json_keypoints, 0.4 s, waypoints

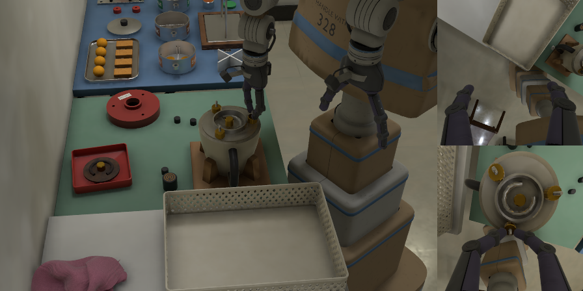R 284 -112 189, 0 0 -100, -32 -95 0, 12, tips 0 -14 146, 0 14 146. L 332 223 381, 0 0 -100, 0 -100 0, 126, tips 0 75 146, 0 -74 147. Base. Camera 1102 774 1103, -47 -59 -65, -78 63 0
{"right": {"points": [284.3, -111.5, 308.6, 289.0, -96.6, 188.5, 279.0, -126.6, 188.6], "thumb": [0.0, -14.3, 146.2], "index": [0.0, 13.9, 146.4]}, "left": {"points": [331.8, 223.1, 500.9, 331.6, 150.2, 380.9, 331.6, 296.3, 381.0], "thumb": [0.0, 74.6, 146.0], "index": [0.0, -74.0, 146.6]}, "base": [0.0, 0.0, 0.000]}

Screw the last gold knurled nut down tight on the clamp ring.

{"right": {"points": [284.8, -111.2, 309.0, 275.4, -98.5, 188.9, 293.7, -124.8, 189.0], "thumb": [0.0, -13.8, 146.1], "index": [0.0, 14.3, 146.5]}, "left": {"points": [331.8, 223.3, 500.7, 331.7, 150.4, 380.6, 331.7, 296.5, 380.8]}, "base": [0.2, -0.4, 0.000]}
